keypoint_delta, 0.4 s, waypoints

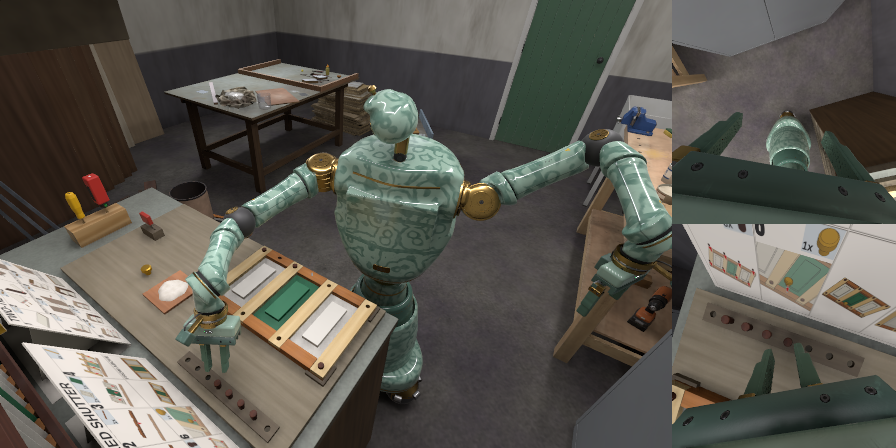R -265 728 414, -1 94 -34, -100 1 5, 28. L 629 610 512, 0 100 0, -91 0 -42, 110. Base. Camera 827, 1 61 80, 100 -1 0

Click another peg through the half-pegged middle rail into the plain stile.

R497509489494500496495499499 L500500501500499499500500499 B500500500
